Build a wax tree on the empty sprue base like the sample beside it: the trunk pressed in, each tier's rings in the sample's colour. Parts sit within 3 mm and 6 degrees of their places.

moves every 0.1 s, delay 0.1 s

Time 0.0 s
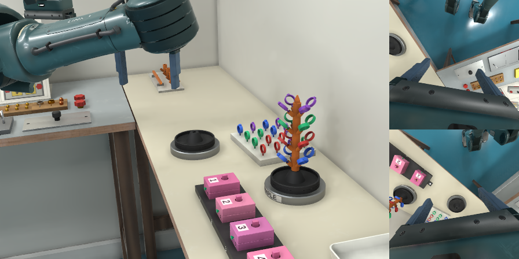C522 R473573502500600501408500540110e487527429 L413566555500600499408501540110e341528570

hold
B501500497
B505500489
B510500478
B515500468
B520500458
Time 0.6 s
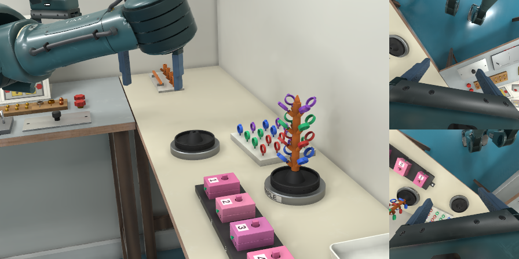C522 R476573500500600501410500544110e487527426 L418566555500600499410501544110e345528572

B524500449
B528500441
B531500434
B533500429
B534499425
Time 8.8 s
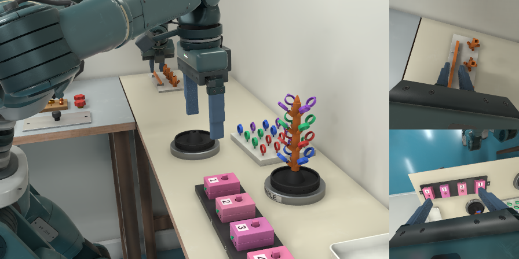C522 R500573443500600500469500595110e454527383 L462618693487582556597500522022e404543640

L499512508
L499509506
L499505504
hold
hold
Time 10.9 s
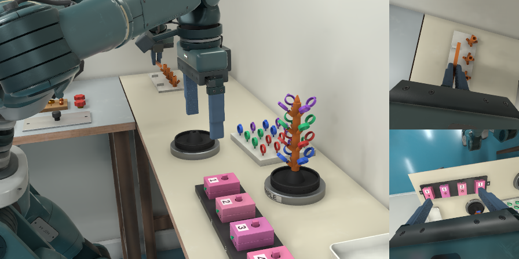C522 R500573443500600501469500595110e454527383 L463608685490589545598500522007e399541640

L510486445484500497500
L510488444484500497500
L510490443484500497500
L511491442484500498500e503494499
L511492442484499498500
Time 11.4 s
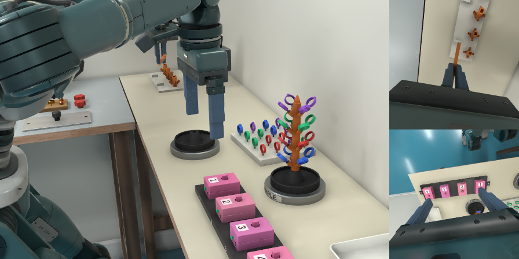C522 R500573443500600501469500595110e454527383 L470601655496598518598500522007e397539640

L511492442485499497500
L510493442485500497500
L510493442484500497500
L511493443484500497500
L511494442484500497500e511497498
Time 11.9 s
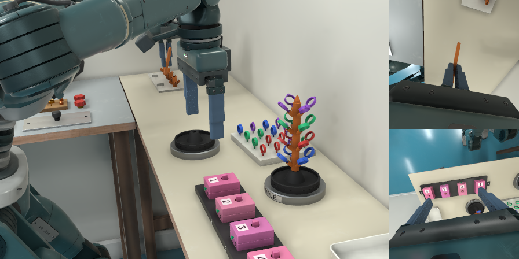C522 R500573443500600501469500595110e454527383 L476596624502599490597500522007e400538640

L511494442484500497500
L511494443484500497500
L511495443484500497500
L511496443485500497500
L511496442485500497500
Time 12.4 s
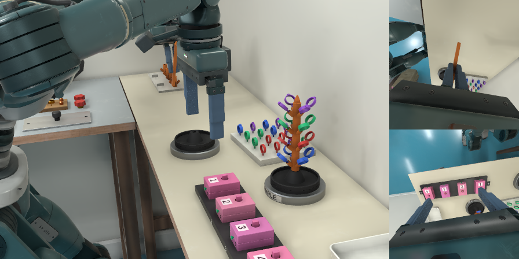C522 R500573443500600501469500595110e454527383 L483593593508592462598500522007e407538639

L511497442484500497500e518502495
L511497443484500497500
L511498444484500496500
L511500444484500496500
L510503446485500497500
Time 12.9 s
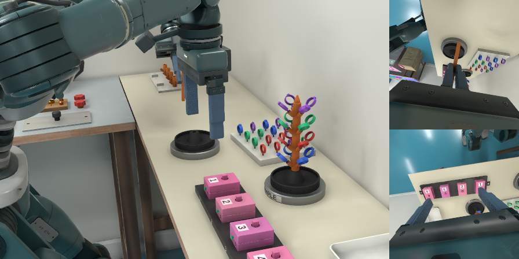C522 R500573443500600501469500595110e454527383 L490592561514577437598500522007e418540636

L510505450486500497500
L508508459487500497500
L507510469489499497500
L505511481493499498500
L502510491496500499500
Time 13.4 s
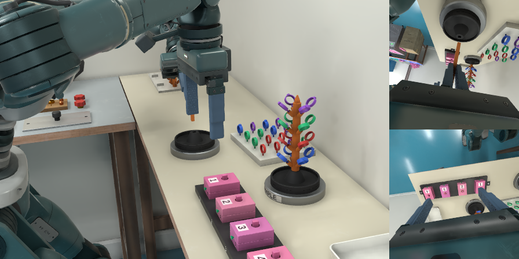C522 R500573443500600500469500595110e454527383 L495595539518559421598500522007e429549631

L501506497
hold
L500501500
hold
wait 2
L500505500
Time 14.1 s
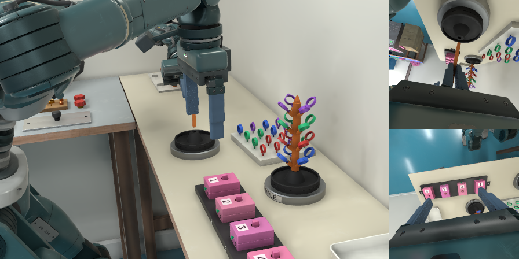C522 R500573443500600501469500595110e454527383 L495597537518557420598500522007e430552630

L499510501499499500500
L499510501
L500506501
L500505500
L500506500
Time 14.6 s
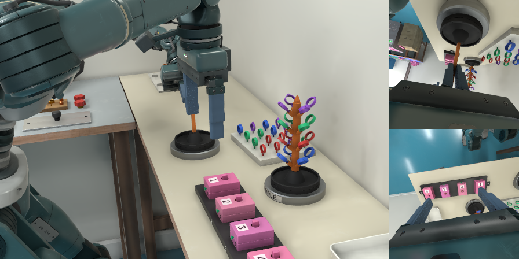C522 R500573443500600501469500595110e454527383 L495601537519557420597500523007e430554630

hold
hold
hold
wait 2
L500503500
L500506500
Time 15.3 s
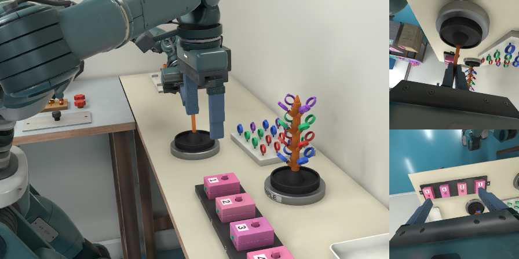C522 R500573443500600501469500595110e454527383 L495603537519557420597500523007e430555630

L500507500
L500507500
L500506500501500501500
L500506499
L500507499502500501500
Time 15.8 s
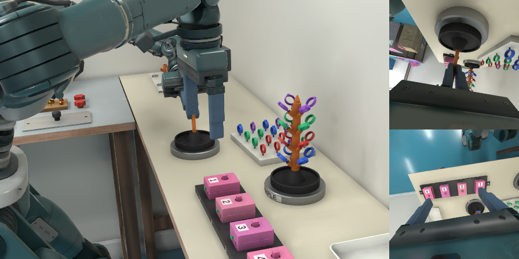C522 R500573443500600501469500595110e454527383 L495605537518557420597501523007e430557629

L500509499
L500510498503500500500
L500511498
hold
hold
L500508499501501501500
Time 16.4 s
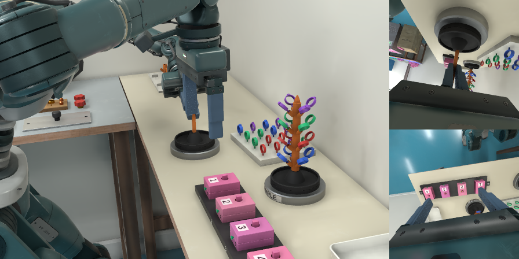C522 R500573443500600501469500595110e454527383 L495606537519558420597500523007e431556629

L500504500500501501500
L500501500500500500500
L500498501499500500500
hold
hold
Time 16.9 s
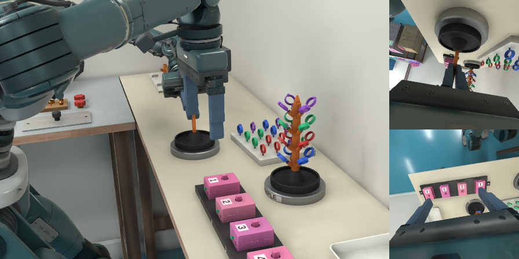C522 R500573443500600501469500595110e454527383 L495606537518557420597501522007e430557629

L500498501499500499523
hold
hold
L500498501499500500500
hold
hold
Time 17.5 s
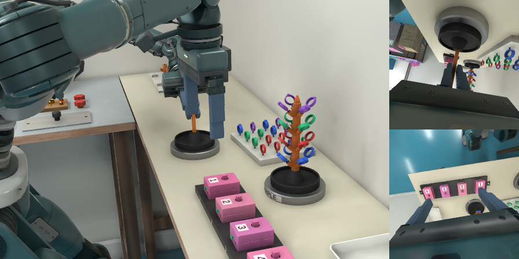C522 R500573443500600501469500595110e454527383 L495605537518557420597501522015e430557629

hold
hold
L500499501
L499496505
L497492511
L496486520
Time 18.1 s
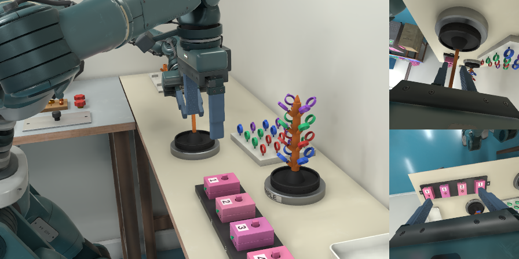C522 R500573443500600501469500595110e454527383 L495605538518556419597501522030e429557630

L495482527500499500500
L493484535502496502500
L493488542504492504500
L492493548505489505500
L492497551505486506500
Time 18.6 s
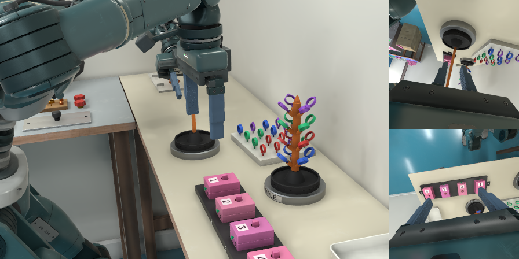C522 R500573443500600501469499595110e454527383 L491597555522559422596503529030e416551636

L492500552506485506500
L492502552506484506500
L492504551505484505500
L493504551505484505500
L493505550505483504500
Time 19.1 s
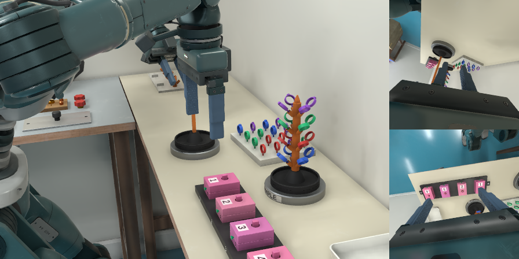C522 R500573443500600501469499595110e454527383 L486597583535569437583508555030e396547640

L493505550505483504500
L493505550504483504500
L493506550504483503500
L493507549504483502500
L494506549503482502500
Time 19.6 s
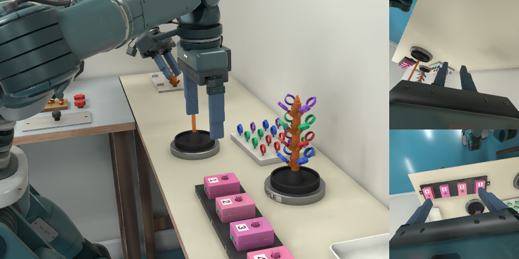C522 R500573443500600501469499595110e454527383 L481600611547577457560508580030e381546640

L494507548503482501500
L493507548503482501500
L494507548503482500500
L494508548502483499500
L495508547502483499500
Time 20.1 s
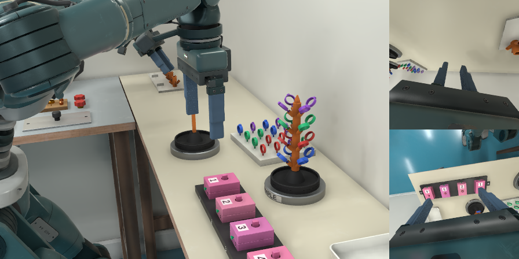C522 R500573443500600501469500595110e454527383 L477603638556580479530505595030e373546638

L495508546502482499500
L496509543502483498500
L497509539502485497500
L498508531501487498500
L500507523501489498500
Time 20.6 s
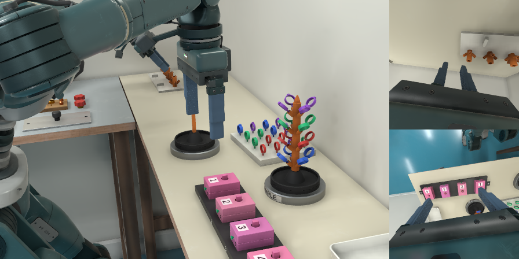C522 R500573443500600501469500595110e454527383 L473608662562578500499501600030e371546637

L502507515501493498500
L502506509500496499500
L501503504500498500500
hold
hold
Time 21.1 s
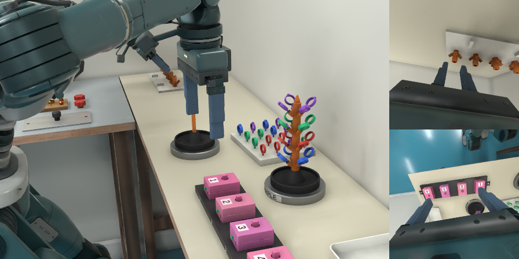C522 R500573443500600501469500595110e454527383 L473611670564577508486500599030e372546638

hold
hold
L507507501500499500500
L513514502501499500500
L513515502
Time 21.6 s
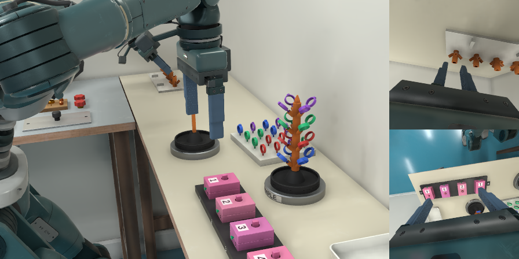C522 R500573443500600501469500595110e454527383 L476613670564577509486500599030e374546638

L510512502
L506508501
L503505500
L502502500
hold
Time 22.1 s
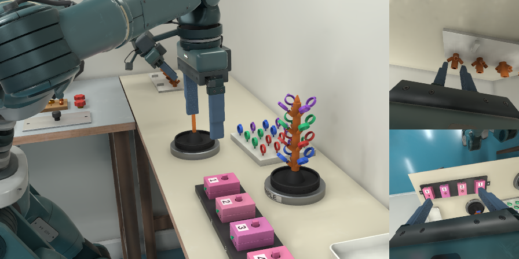C522 R500573443500600501469500595110e454527383 L479618670564577510486499599030e380548639

L500500500
L499500500500500501479
hold
hold
hold
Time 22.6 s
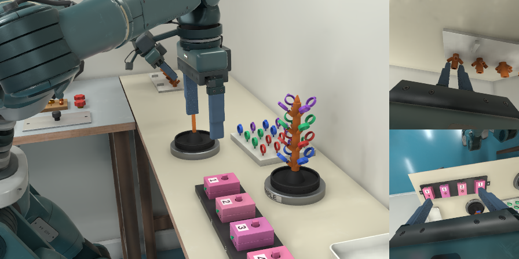C522 R500573443500600501469500595110e454527383 L479618670563577510486499599015e380548639

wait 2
L501499500500500500494
L500496500
L500492500
L500486500
L500480499
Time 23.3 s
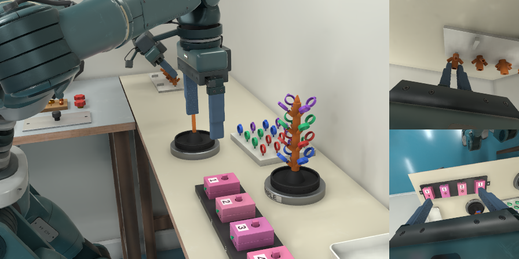C522 R500573443500600501469500595110e454527383 L480616670563577510486499599014e379548639

L500475492500503501500
L501473482501508503500
L503472468501512504500
L504473458501514505500
L505475453501516505500
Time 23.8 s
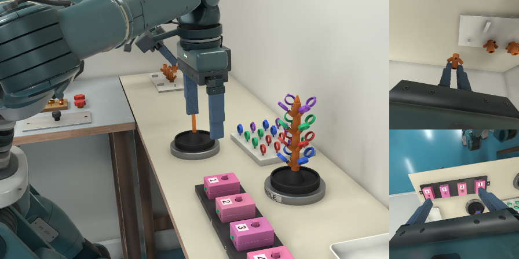C522 R500573443500600501469500595110e454527383 L481601660560580503499498600014e376546639

L505478451501517505500
L505479450501517504500
L505480449501517504500
L504481449500517504500
L504482449499517503500
